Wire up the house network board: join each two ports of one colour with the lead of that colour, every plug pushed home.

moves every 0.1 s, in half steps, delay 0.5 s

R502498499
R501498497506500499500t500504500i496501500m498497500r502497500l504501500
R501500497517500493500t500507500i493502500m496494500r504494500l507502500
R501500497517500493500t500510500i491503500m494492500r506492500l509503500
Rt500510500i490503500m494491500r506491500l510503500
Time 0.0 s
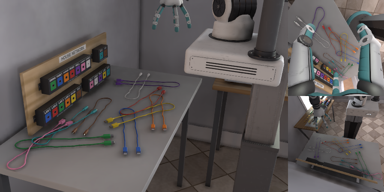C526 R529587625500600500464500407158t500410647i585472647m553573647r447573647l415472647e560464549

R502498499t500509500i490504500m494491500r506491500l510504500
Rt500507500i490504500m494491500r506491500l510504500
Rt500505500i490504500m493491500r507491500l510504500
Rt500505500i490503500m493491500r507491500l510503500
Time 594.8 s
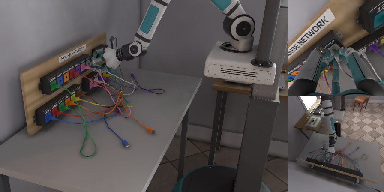C526 R439636621414539532536592487014t500487643i513496646m510512645r490512645l487496646e541522605

Rt500495503m501503502
Rt500495502r499502501
Rt500499502i499500501m499500501r500500501l500500501
R499498503t500503500i496501500m497497500r503497500l504501500
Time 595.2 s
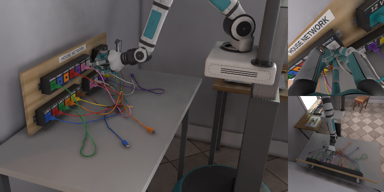C526 R442637620411532532530595490014t500487643i514496645m510512645r490513645l486496645e540524604

R496498505t500504500i495501500m497496500r503497500l504501500
Rt500505500i494501500m497495500r503496500l505501500
Rt500504500i495501500m497496500r503496500l505501500
Rt500504500i495502500m497496500r503496500l505501500
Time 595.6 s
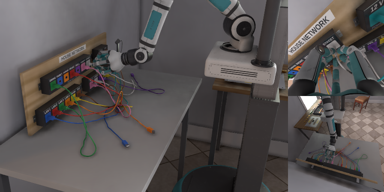C526 R442637620411531532530595490021t500482646i518495647m511515647r489515646l482495646e540524604

Rt500499500i494502500m496495500r503496500l505502500
R501498502i493502500m496494500r503495500l501500500
R497498502t500502499i497501498m496494500r501498498l503501498
R491496505t500518490i476508482m486480482r514481483l523508483
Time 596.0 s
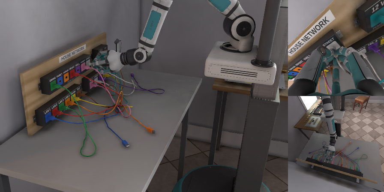C526 R441637620411531532530595490011t500487647i512496647m508510647r492511647l487496647e540524604

R488496507t500531477i461513459m476467459r524467461l540513462
R485496506t500538466i454515442m472461438r529461444l547515444
R485500506t500533469i456513445m472462441r528462445l545513446
R480502509500500500500t500532470
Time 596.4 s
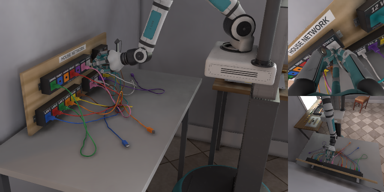C526 R442637620411532532530595490008t500486647i510496649m506508649r493509648l488496648e540524604

R475500512
R468500513
R463498516
R459498516
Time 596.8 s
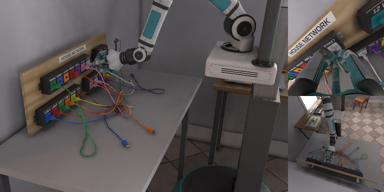C526 R440636620411531532529595490000t500493643i507499645m504507647r494508646l491498645e539524604

R457498517
R457498517
hold
hold
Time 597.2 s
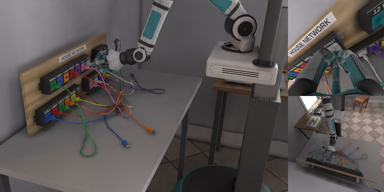C526 R440636620410531532529595490001t500494643i508500645m503508647r494508646l491499645e539525605

R468498513t500527475i459511453m476462449r526464452l542510454
R482498508t500511489i476505478m486476474r516478476l525505478
R493498504t500491501i503496497m503500495r499501496l499497497
R503498501t500483504i514493502m510510500r492510501l488494502
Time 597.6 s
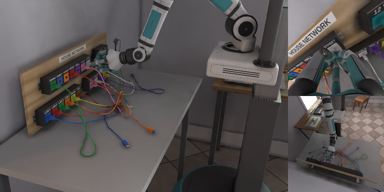C526 R440636621410531532529595490001t500494643i508500645m503509647r494509646l491499645e539525605

R507494501t500481506i516492503m510512501r491512502l486493503
R511492499t500482506i516493504m510513502r491512503l485494504
R517492497t500495501i506497501m504505501r496505501l494498501
R522488495498500497500t500501499i501500500m501501500r499500500l499500500
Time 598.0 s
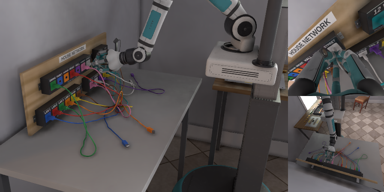C526 R440636621410531532529595490002t500493642i508500644m505508646r494509645l490499644e539525605

R527474492493500479500i498501500m499499500r501498500
R534460490486500462500m499499500
R537460489486500462500t500501500m499499500l501500500
R537470489487500468500
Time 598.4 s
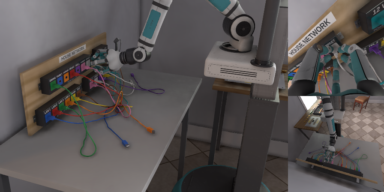C526 R441635620411531532529595490035t500473648i524492647m515520646r485520647l476492647e540523604

R535476490489500472500
R535474492490502474500
R537478500491504475500
R545488537490516478500
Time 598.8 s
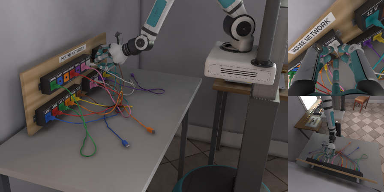C526 R448629618419551529548586483031t500476646i522493647m514519646r486519647l478493646e554511605

R554498577491528480500
R552502597489534481500
R545504601489536481500
R540504606489538481500
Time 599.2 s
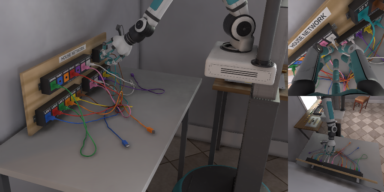C526 R456625616432568526564573476030t500477646i522493647m514519646r486518647l478493646e565504606

R542504612488540482500
R543504618483540482500
R544504620481542483500
R545504622482542485500
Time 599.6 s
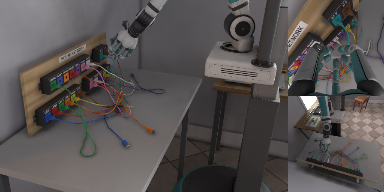C526 R467625635449579534566561455030t500477646i522493647m514519646r486518647l478493646e569502612

R545504622481542486500
R545508622479542487500
R542516621478540489500
R532538608480536493500
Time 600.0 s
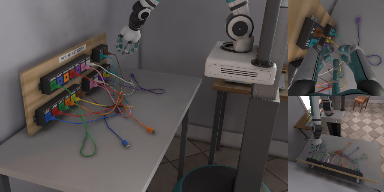C526 R476627660471589535555546430030t500477646i522493647m514519646r486518647l478493646e568503620

R518574582486526496500
R503606551494516497500
R493620524
R489614509
